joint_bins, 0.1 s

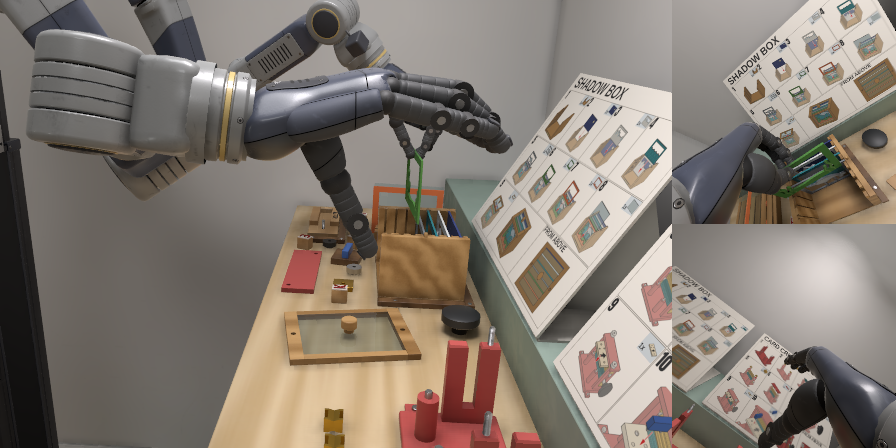R joints -4 34 73 96 48 -87 -75, 528 -404 293, 70 13 -71, 70 12 71, 96, tips 15 -12 123, 21 106 124, 4 106 125, -13 107 122, -28 104 102. L joints 5 29 -28 96 -7 -83 28, 562 103 224, 10 0 -99, -99 -8 -10, 0, tips 15 -40 124, 23 -54 125, 6 -54 125, -10 -42 56, -22 -41 51. Torso joints 721. Base. Camera 484 -836 406, -4 95 -31, 100 6 3

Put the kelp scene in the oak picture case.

128 128 128 128 128 128 128 255 128 128 128 128 128 128 128 128 128 128 128 128 128 128 128 128 128 128 127 130 129 125 0 128 128 128 128 128 128 128 128 128 128 128 128 128 128 128 128 128 128 128
